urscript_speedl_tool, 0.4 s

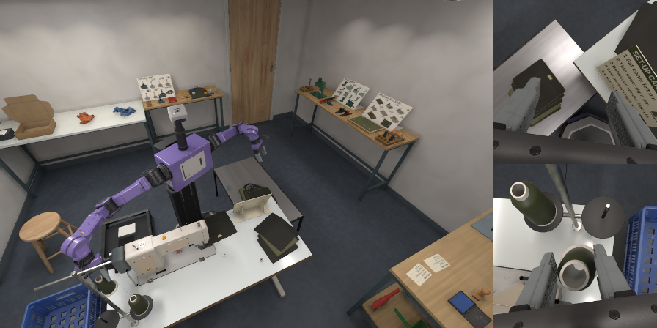R -635 1034 374, 31 88 -35, -76 1 -65, 45. L 127 985 1215, 39 90 -18, -41 0 -91, 80. Base. Camera 1359, 1 66 75, 100 -1 0

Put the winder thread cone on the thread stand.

speedl(in_tool([0.165, 0.104, 0.056, -0.01, 0.00, 0.09]), a=5) # right
rq_move(160) # right
speedl(in_tool([0.000, 0.000, 0.000, 0.00, 0.00, 0.00]), a=5) # left
rq_move(38) # left
set_base([0.000, 0.000, 0.000])
